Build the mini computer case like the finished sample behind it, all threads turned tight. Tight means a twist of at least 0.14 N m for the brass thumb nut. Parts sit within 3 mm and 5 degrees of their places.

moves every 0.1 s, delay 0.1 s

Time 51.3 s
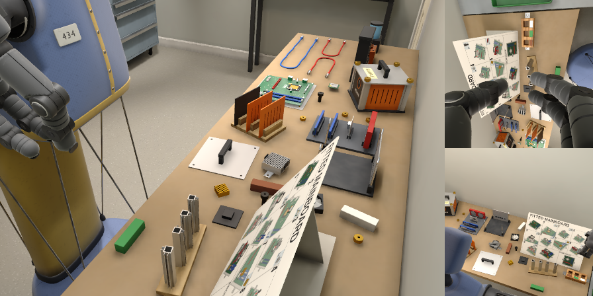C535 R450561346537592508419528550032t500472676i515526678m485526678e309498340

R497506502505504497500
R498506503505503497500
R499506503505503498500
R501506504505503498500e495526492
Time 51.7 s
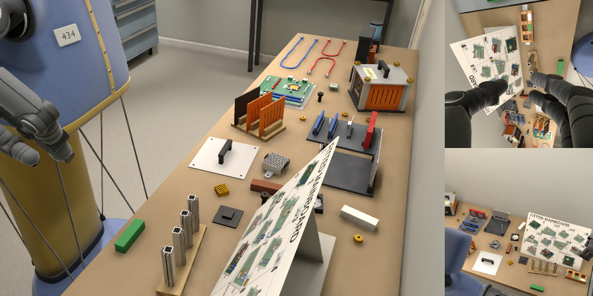C535 R449564346542590513423528557032t500472676i515526678m485526678e305509337

R502506505505502498500e497528491
R503506506505502497500e497528493
R504506506505502498500e498526493
R505505508505501498500e500524493
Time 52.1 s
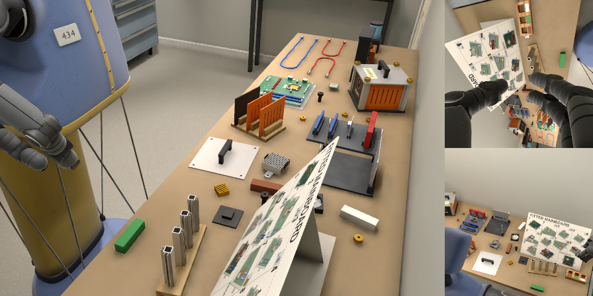C535 R449567347546587519426526562032t500472676i515526678m485526678e304520333

R506505509505501498500e500524493
R507505509505501498500e502521494
R508504509505500498500e503520494
R508503510504500499500e504519493
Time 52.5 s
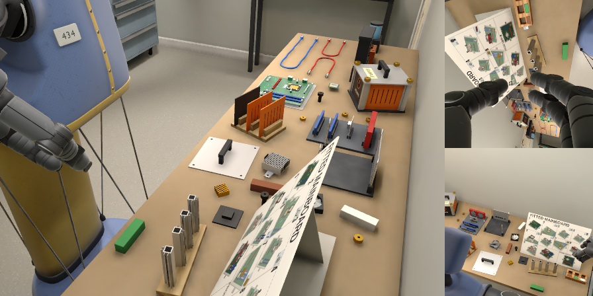C535 R452570350549584524428523565032t500472676i515526678m485526678e305530329

R509503511504500499500e505516494
R509503512504500499500e505517494
R510502512504500499500e506516494
R510501512504499499500e506512495
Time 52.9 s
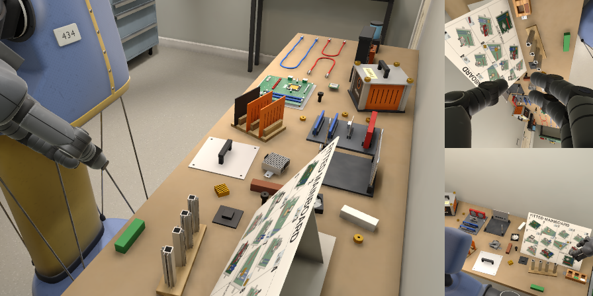C535 R456572354550581530428520566032t500472676i515526678m485526678e310539326

R510501513503499499500e506511495
R510500513503499499500e507509496
R510500513503499499500e507509496
R510500513503499499500e508508497
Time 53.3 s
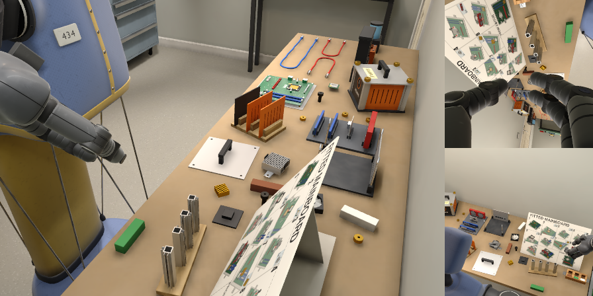C535 R461573359551579534428518567032t500472676i515526678m485526678e315545322

R510499514503499499500e508507497
R510499514502499500500
R510498513502498500500
R509498513502498500500
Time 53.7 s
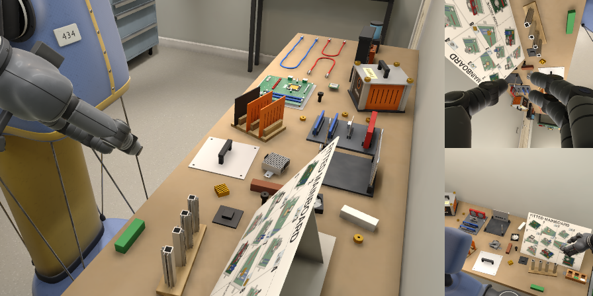C535 R465573364551577538427516566032t500472676i515526678m485526678e321550319

R509497513
R509497514501499500500
R508497513502499500500
R508497512502498500500
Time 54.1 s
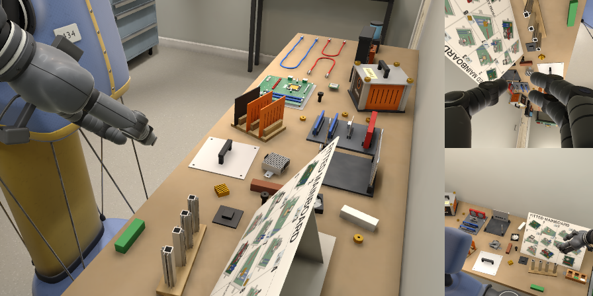C535 R469573369550576541425514565032t500472676i515526678m485526678e328552317

R507497512e506500499
R507497512e506498499
R507496512500499500500e505498499
R506497511e506499499
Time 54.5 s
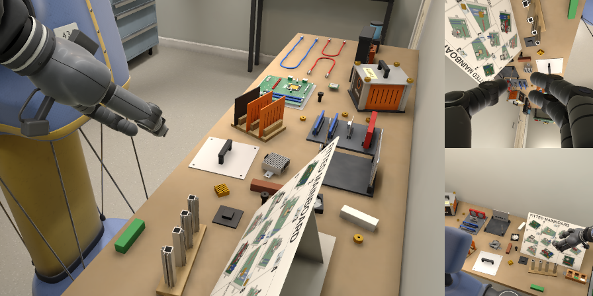C535 R472572374550575543424513564032t500472676i515526678m485526678e333553315

R506496510501498500500e506499499
R506496510e506499499
R505497509500499501500e504497499
R504497509e504496499
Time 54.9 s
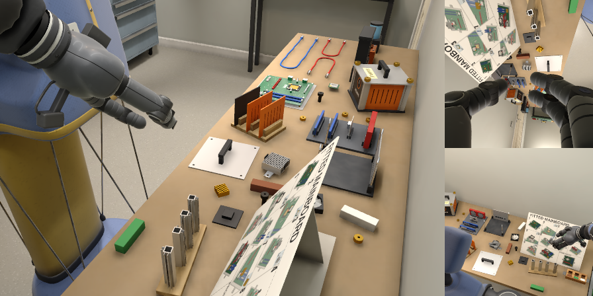C535 R475571378548575545423512562032t500472676i515526678m485526678e338553314

R504495510500499500500e505497500
R504495509500499500500e504499499
R503498508e503500500
R503497506500499500500e501499500
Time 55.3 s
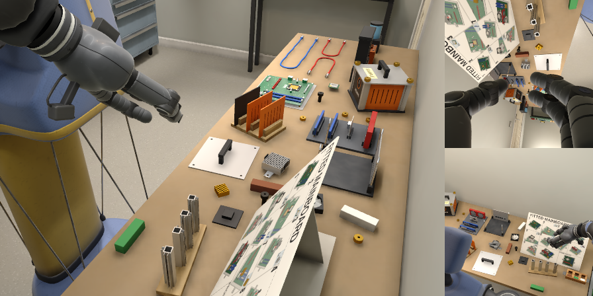C535 R477571381547575545422512562032t500472676i515526678m485526678e342552313

R502497506e500499500
R502497505e501500501
R502497505e499498501
R501499505
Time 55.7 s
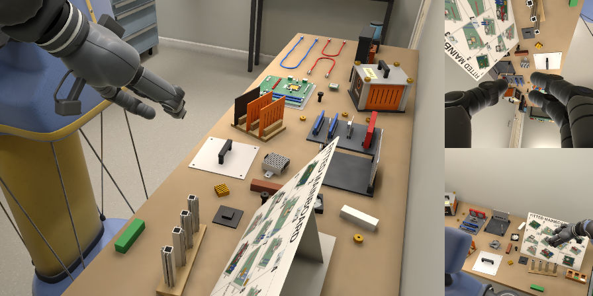C535 R478570382547575546422512561032t500472676i515526678m485526678e344551312

R500498504
R500498503
hold
R500498502500499501500
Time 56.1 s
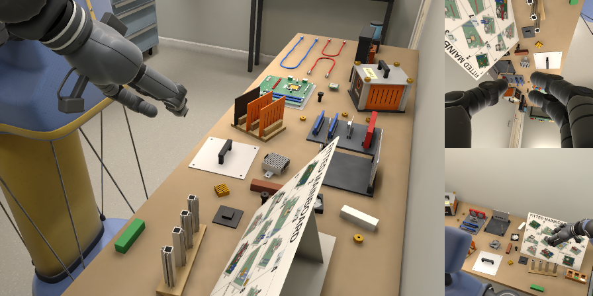C535 R479570383547575546422512561032t500472676i515526678m485526678e345551312

hold
hold
hold
hold
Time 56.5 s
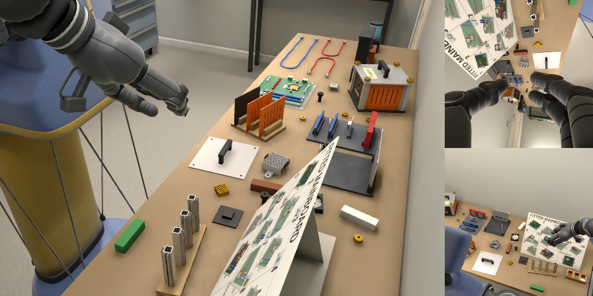C535 R479570384546576546421511560032t500472676i515526678m485526678e346551312

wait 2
R500499502
R500499503
R500498504
R501498504
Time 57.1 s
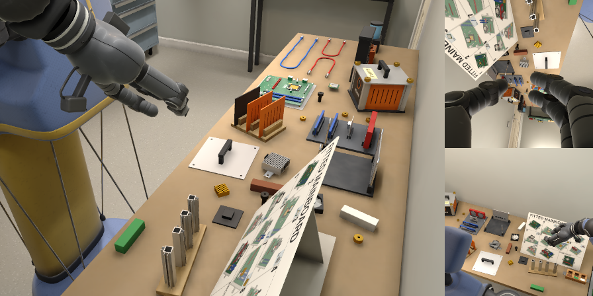C535 R479570384546576546421511560032t500472676i515526678m485526678e346551312

R502498505499500500500
R502497506e500498500
R503497508e500497500
R503497508500499501500e502495500
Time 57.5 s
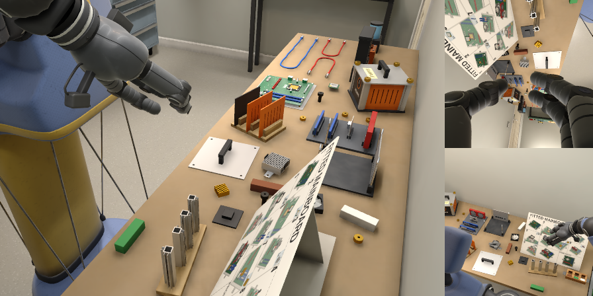C535 R480569385546576546421511560032t500472676i515526678m485526678e348550312

R503497509
R504496509499499501500
R504496510
R505496510499499500500e505494500
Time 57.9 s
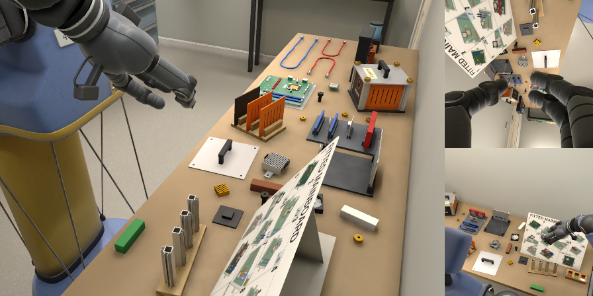C535 R482569388544577546420510559032t500472676i515526678m485526678e351548311

R504495511499499501500e505490500
R504495512498499501500e509490500
R505495512498499501500e510493499
R505496512498499501500e510492500
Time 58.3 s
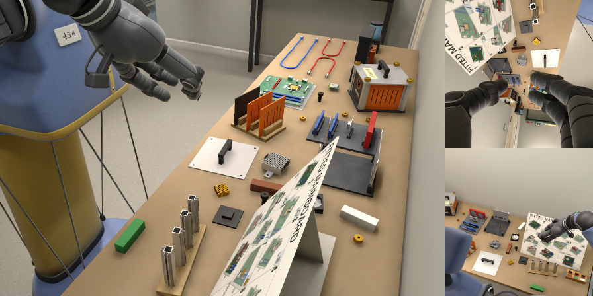C535 R484567393542579545419511558032t500472676i515526678m485526678e356544311

R504495512498499501500e509489501
R504494513498499502500e511488500
R504494513498499502500e512487501
R504495513497499501500e510486502
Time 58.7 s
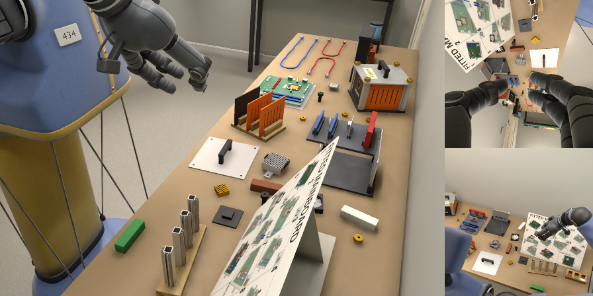C535 R486566397540581543418510556032t500472676i515526678m485526678e363539311

R504494512497499501500e510484503
R503494512497500502500e510483503
R503494512496500502500e510481503
R503494511496500502500e509480504
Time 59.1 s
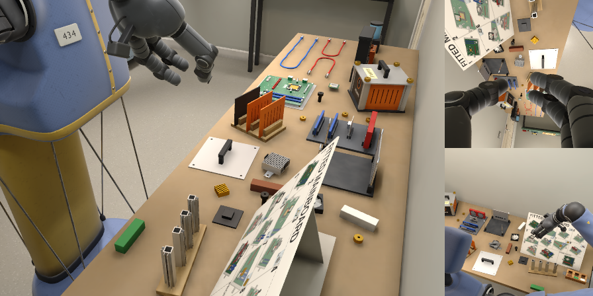C535 R487564401538584540417511555032t500472676i515526678m485526678e369531312

R503493510496500502500e508480504
R502494509495501501500e506480505
R501494509495501501500e506479506
R501493508495501502500e505477506
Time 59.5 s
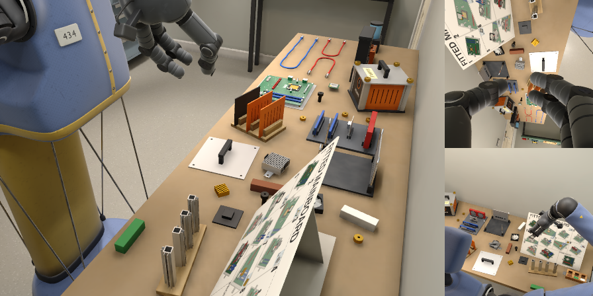C535 R489562405536587534417513555032t500472676i515526678m485526678e373521314

R501493507495502502500e505475508
R500493506495502502500e503476508
R499493506494502501500e502476509
R499492504494502501500e501477509
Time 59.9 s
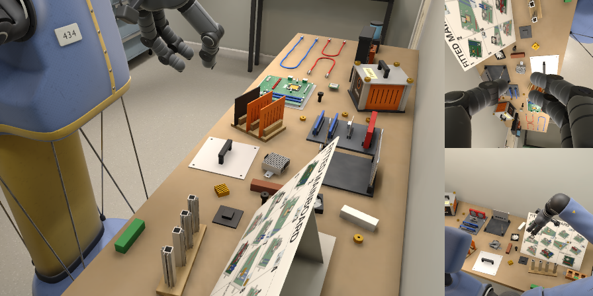C535 R489560406534590527418514556032t500472676i515526678m485526678e377510317

R499492503494503501500e500476510
R499492502494503501500e499475511
R499492502494503501500e498476511
R498492500494503501500e497477511
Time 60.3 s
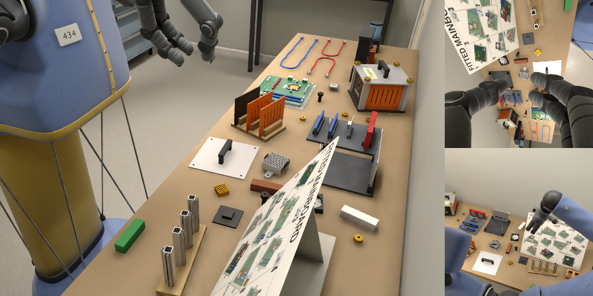C535 R489557407534592518420518558032t500472676i515526678m485526678e378498322

R498491499494504501500e495477511
R497492499495504501500e494478512
R497492498495504501500e493479512
R497491497494504500500e493480512
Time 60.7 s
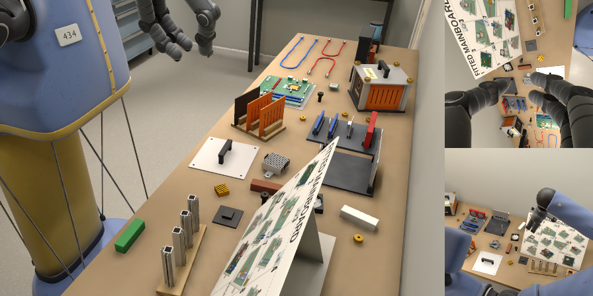C535 R488555405533594509423521561032t500472676i515526678m485526678e377487328

R497491497494504500500e493481511
R496492497495504500500e492482511
R496491496495504500500e491483511
R496492496496504500500e491485511
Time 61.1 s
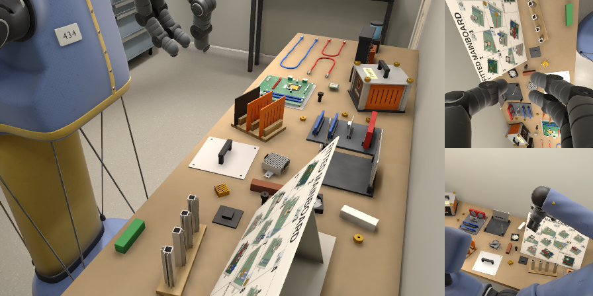C535 R487552403533594500427526563032t500472676i515526678m485526678e374477334

R496492496496504500500e492486510
R496492496496503500500e492487510
R496492497496503500500e492489509
R496493497496503500500e492490509
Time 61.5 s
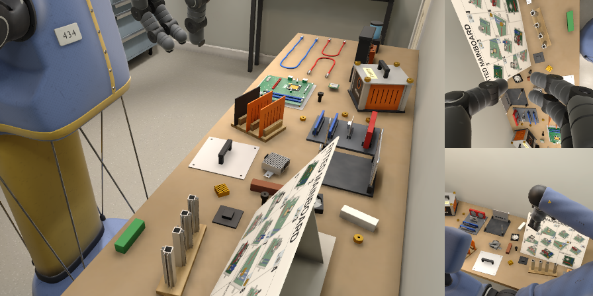C535 R486549400533594493430529565032t500472676i515526678m485526678e371470339

R496493497497503500500e492491508
R496494497497503500500e493493506
R497494498497503500500e494494504
R497495498498502500500e494496504
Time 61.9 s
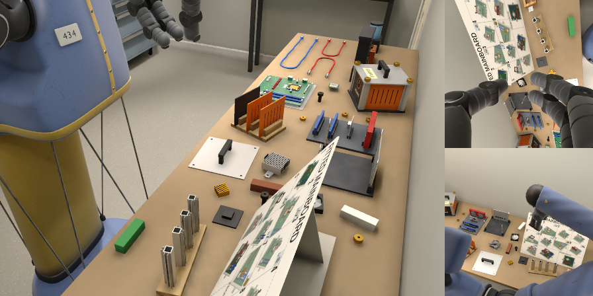C535 R484546398533594488433532567032t500472676i515526678m485526678e369465343

R497496499498502500500e494497502
R498496500e495499501
R499497500e496500500
R499498501499501500500
